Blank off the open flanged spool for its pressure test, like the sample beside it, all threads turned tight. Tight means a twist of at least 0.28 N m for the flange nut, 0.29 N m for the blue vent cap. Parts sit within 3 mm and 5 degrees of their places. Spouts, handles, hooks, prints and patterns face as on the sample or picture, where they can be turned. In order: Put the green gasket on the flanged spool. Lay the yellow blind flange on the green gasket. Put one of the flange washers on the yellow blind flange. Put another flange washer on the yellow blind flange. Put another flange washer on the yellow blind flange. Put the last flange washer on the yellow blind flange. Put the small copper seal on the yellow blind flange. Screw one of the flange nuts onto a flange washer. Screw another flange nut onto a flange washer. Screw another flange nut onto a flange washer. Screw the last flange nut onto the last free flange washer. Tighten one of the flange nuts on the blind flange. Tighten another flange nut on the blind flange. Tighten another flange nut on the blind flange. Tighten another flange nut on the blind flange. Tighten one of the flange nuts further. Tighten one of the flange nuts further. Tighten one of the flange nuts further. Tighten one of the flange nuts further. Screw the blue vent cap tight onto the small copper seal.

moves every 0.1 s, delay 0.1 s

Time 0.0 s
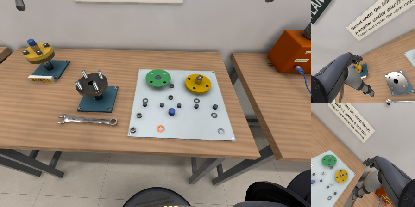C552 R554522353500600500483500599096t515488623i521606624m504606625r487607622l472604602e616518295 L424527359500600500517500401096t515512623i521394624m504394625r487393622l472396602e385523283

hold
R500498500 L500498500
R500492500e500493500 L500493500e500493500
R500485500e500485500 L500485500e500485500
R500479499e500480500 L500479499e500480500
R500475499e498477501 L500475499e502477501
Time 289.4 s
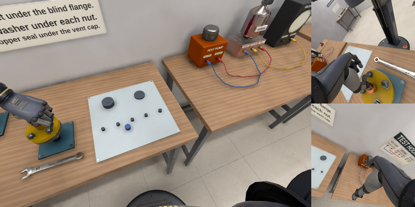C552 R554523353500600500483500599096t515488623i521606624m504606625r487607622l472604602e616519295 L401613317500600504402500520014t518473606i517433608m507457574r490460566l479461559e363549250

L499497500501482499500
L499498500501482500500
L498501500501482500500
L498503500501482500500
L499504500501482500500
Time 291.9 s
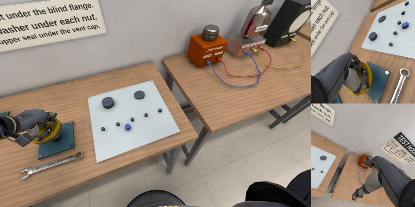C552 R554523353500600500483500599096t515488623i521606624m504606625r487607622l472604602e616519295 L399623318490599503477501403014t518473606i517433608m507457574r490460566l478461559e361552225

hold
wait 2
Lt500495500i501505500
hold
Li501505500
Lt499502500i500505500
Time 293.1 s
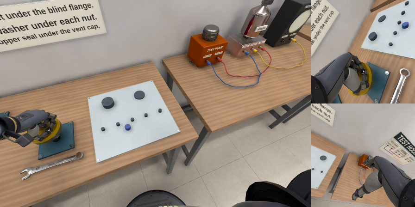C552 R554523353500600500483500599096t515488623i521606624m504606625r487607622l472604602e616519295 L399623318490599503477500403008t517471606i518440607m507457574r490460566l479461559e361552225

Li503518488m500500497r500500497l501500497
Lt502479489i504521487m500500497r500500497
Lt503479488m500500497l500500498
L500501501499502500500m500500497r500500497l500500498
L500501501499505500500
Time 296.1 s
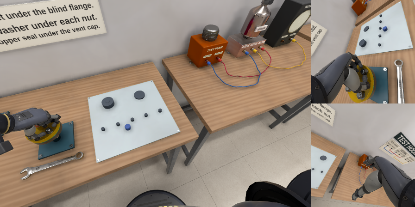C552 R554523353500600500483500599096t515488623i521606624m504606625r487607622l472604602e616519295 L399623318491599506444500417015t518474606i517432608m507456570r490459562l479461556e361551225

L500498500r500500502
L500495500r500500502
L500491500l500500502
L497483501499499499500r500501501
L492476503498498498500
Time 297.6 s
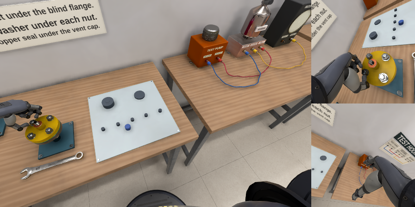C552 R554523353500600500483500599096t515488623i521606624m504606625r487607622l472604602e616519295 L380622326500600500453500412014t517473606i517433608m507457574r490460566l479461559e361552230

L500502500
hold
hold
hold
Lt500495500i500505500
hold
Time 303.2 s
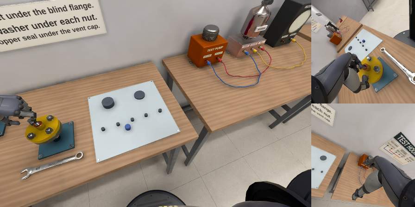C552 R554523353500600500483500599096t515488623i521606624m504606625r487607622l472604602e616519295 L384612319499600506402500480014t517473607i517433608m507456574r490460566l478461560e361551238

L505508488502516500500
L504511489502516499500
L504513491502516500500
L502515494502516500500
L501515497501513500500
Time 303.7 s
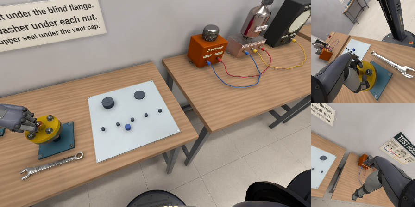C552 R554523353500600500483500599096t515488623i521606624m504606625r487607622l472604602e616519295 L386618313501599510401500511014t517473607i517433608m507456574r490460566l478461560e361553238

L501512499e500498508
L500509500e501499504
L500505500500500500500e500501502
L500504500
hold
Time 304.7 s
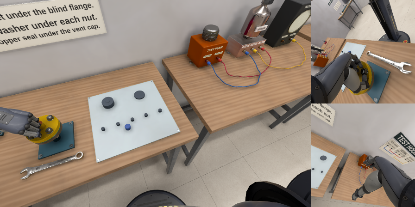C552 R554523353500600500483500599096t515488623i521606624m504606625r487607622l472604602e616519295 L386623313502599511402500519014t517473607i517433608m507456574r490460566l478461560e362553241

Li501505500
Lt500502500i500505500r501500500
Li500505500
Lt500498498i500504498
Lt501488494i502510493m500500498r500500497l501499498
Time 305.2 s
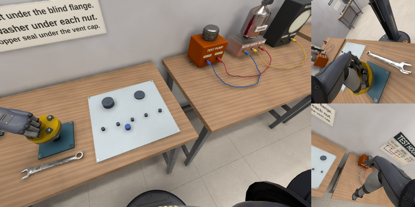C552 R554523353500600500483500599096t515488623i521606624m504606625r487607622l472604602e616519295 L386623313502599511402500519009t517472607i518440609m507456574r490460566l478461560e362553241

Lt502481490i504516488m500500497
Lt502480490i504518488m500500497r500500497l501500497
Lt503479489i505521487m500500497r500500497l501500497
L500500500500501500500m500500497
L500501500499505500500i505521486m500500497r500500497l500500498
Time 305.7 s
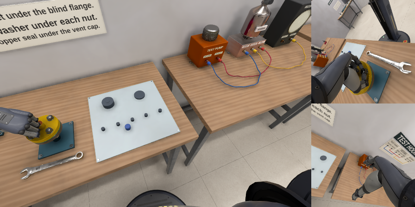C552 R554523353500600500483500599096t515488623i521606624m504606625r487607622l472604602e616519295 L386623313502599511402500520006t517469607i518440609m507456570r490459562l479461556e362553241

L500501500499507500500m500500497r500500497l500500498
L500501500499508500500t501481489i504519487m500500497l500500498
L500501500500508500500t501479488i505521485m500500497r500499497l500499498
L500501500500508500500m500500497l500499498
L500501500500508500500
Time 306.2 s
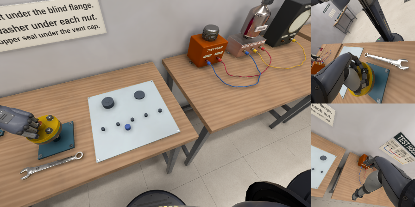C552 R554523353500600500483500599096t515488623i521606624m504606625r487607622l472604602e616519295 L386623313503599510405499532006t519469607i518440609m507456565r490459558l479460553e362553244

L500501500499508499500m500499498r499499498l500499499
L500501499499508499500
L500501499500509500500
L500501499500509500500
L500501499500508500500
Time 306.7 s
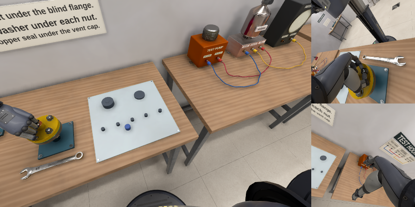C552 R554523353500600500483500599096t515488623i521606624m504606625r487607622l472604602e616519295 L387623312505599509411500546007t520469607i518440609m507455563r490458556l478459551e363554248

L500501499500509500500
L500501499500509500500
L500501499500507500500
hold
hold
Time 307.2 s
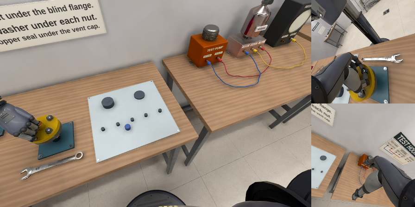C552 R554523353500600500483500599096t515488623i521606624m504606625r487607622l472604602e616519295 L387623312506599509418500557007t521469607i518439609m507455563r490458556l478459551e363554251

L499501499499504500500
L499501499499508500500
L499501499500509500500
L499501498500508500500t497479488r500499499l500499499
L499501498500505500500
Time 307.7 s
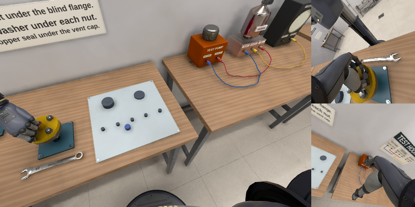C552 R554523353500600500483500599096t515488623i521606624m504606625r487607622l472604602e616519295 L387623312507599508424500565007t522469607i518439609m507455563r490458556l478459551e364554253

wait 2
Lt498489494i503512493
Lt501500500i500501500
Lt500502500i500499500
Lt500503500i499497500
L499501499t499504500i499496499
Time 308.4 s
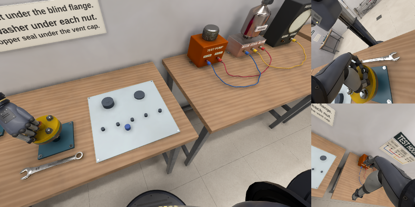C552 R554523353500600500483500599096t515488623i521606624m504606625r487607622l472604602e616519295 L387623312507599508426500567008t522470607i518439609m507455563r490457555l478458550e364555253

Lt498504500i499493500m500501503r500501502l500501502
Lt497501500i499495499m500501507r500503504l500501503
Li500498499m500502507r500501505l501502506
Lt498499499m500501507r500501504l500501503
L500499500t498500499m500500505r500500506
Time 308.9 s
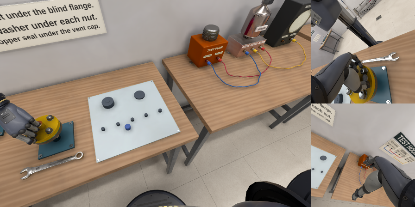C552 R554523353500600500483500599096t515488623i521606624m504606625r487607622l472604602e616519295 L387623312507599508426500567014t519474607i517432608m507456569r490459559l478459554e364555253

L500497500l501502503
L500494500t499500500r500500504
L500490500l501501503
L500488500m500500501
L500490499
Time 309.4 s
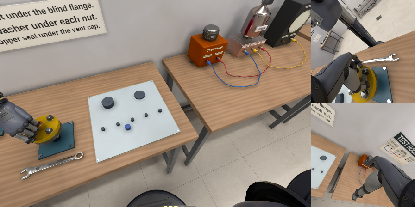C552 R554523353500600500483500599096t515488623i521606624m504606625r487607622l472604602e616519295 L387621312507599508426500567014t517473606i517432608m507456573r490460566l479462558e364554253

L500495499l500500501
hold
hold
hold
Lt500502504i500497506m499500504
Lt501512514i500485515m498495523
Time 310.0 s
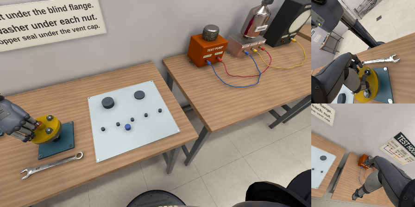C552 R554523353500600500483500599096t515488623i521606624m504606625r487607622l472604602e616519295 L387618312507599508426500567014t517473606i517432608m507457574r490459566l479461559e364553252

Lt500526517i502471516m498478541
Lt500532512i504469509m501446544
Lt498526503i504483502m502447528
Lt498514499i504493499m501460508
Lt498506499i503497499m500482500
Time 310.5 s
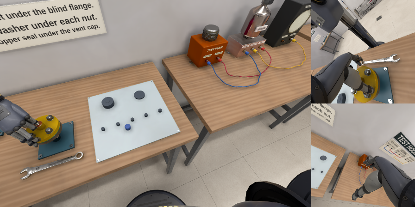C552 R554523353500600500483500599096t515488623i521606624m504606625r487607622l472604602e616519295 L387618312507599508426500567092t517508624i521397625m506406626r490459566l479461559e364553253

hold
Lm500497500
hold
L501498501t500496501i500507501m500504500
L503488502500497501500t500489501i500516501m500512500e499492500
L507479506500494501500t500488501i500515501m500512500
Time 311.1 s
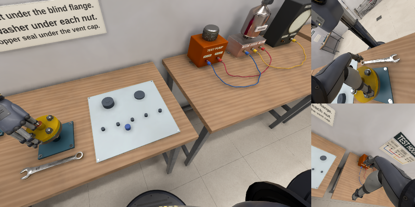C552 R554523353500600500483500599096t515488623i521606624m504606625r487607622l472604602e616519295 L387618312507599508426500567096t515511623i524396624m506395625r490459566l479461559e364553253

L517476514499490500500t500487500i500512500m500512500
L529480523499486500500t500488500i500512500m500512500
L537490527499484501500t500487500i500512500m500512500
L541499528498484501500t500487500i500512500m500512500
L542507526498484500500t500489500i500507500m500512500
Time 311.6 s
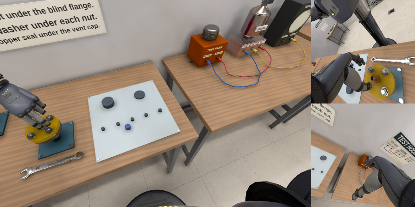C552 R554522353500600500483500599096t515488623i521606624m504606625r487607622l472604602e616518295 L399608321504600508413500550059t515491624i524419625m506415625r490459566l479461559e365550258

L543511523499483500500t500490500i500505500m500511500e508501520
L544514520500483500500t500498500i500504500m500505500
L545517517500484500500t500497500m500503500
L545520513499484500500t500498499m500502499
L545520511499484500500t501485497i499507499m500508498r500500498l500499498e509505516
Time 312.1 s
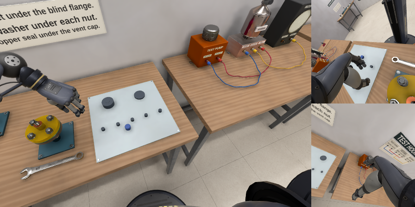C552 R554523353500600500483500599096t515488623i521606624m504606625r487607622l472604602e616519295 L423614334501600505402500521037t515480624i524429625m506428625r490459566l479461559e370552269

L545522508499483500500t500496500i500502500m500502500r500501500l500499500e509503515
L545523504499483500500t501488498i500506499m500506499r500500498l500499499
L545524501499484500500t499506501i501496500m500496501r500500501l500500501
L544524499500484500500t499506501
L543525496500484499500i500495501e514502518
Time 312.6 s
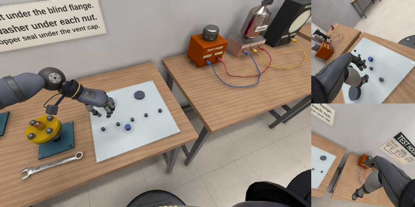C552 R554523353500600500483500599096t515488623i521606624m504606625r487607622l472604602e616519295 L448626337499600502401499490020t516469623i523434625m506434624r490460565l478460559e376555278

L540525494499485499500e517498521
L532522494499487500500
L523518495500490500500
L512510497
L503503499500498499500
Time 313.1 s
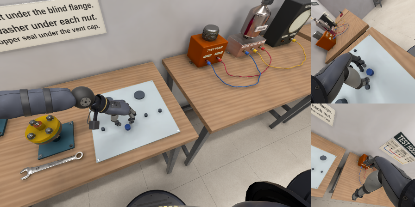C552 R554523353500600500483500599096t515488623i521606624m504606625r487607622l472604602e616519295 L467638335499600500407499465033t515477624i524429626m506429625r490460566l478461559e385555288

hold
hold
L500506499
L501512499
L500513500
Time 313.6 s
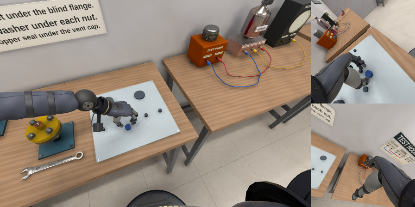C552 R554523353500600500483500599096t515488623i521606624m504606625r487607622l472604602e616519295 L468640334500600500407500463033t515477624i524429626m506429625r490460566l478461559e385556289

L500511500
L500508499
L500505500
hold
hold
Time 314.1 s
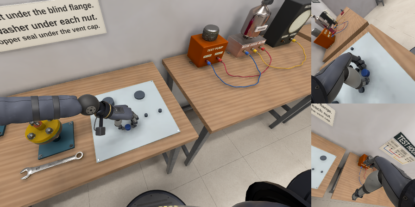C552 R554523353500600500483500599096t515488623i521606624m504606625r487607622l472604602e616519295 L468646334500600500407500463033t515477624i524429626m506429625r490460566l478461559e386560289

hold
Lt500495500i500506500m500505500
hold
Lt500495500i500506500m500505500
Lt500496500i500506500m500505500
Lt500496500i500506500m500505500
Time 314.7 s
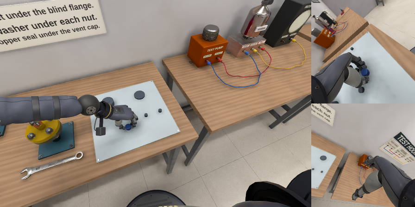C552 R554523353500600500483500599096t515488623i521606624m504606625r487607622l472604602e616519295 L468646334500600500407500463023t515473624i524434626m506434625r490460566l478461559e386560289

Lt500501500i500501499m500505500
Lt501495499i500503499m500501499
Lt502487497i499506498m500503498r500500498l501500498
Lt502485496m500503498r500500497
Li499507498m500504498l501500497
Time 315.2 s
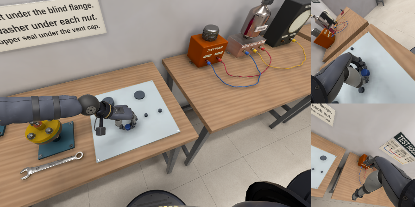C552 R554523353500600500483500599096t515488623i521606624m504606625r487607622l472604602e616519295 L468646334500600500407500463020t515472625i524437626m506437625r490460565l479461559e386560289

Li499508498m500506498r500500497
Li499509498r500500497l501500498
Lt501487497l500500498
Lt501486496r500500497l500500498
Ll500500498
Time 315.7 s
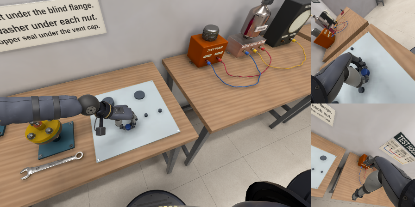C552 R554523353500600500483500599096t515488623i521606624m504606625r487607622l472604602e616519295 L468646334500600500407500463018t515471624i525437626m506438625r490460561l479461555e386560289

L500498500t503485496i498508497r500499497l500499498
L500496500l500499498
L494490499500497500500t503484495i498509497m500506497r500499498
L485484497500492500500r500499499l500499499
L477481496500488500500r500499499l500499499
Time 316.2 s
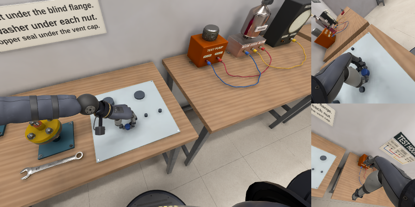C552 R554523353500600500483500599096t515488623i521606624m504606625r487607622l472604602e616519295 L467644334500600500408500461018t514471624i524438626m506438625r490459557l478460552e385558288

L473481495500485500500t503482495i498510497m499507498e480484478
L471482494500483500500r499499499
L471483494500482500500m499508497r499499499
L471483495500482500500i498511497
L471483495500482500500
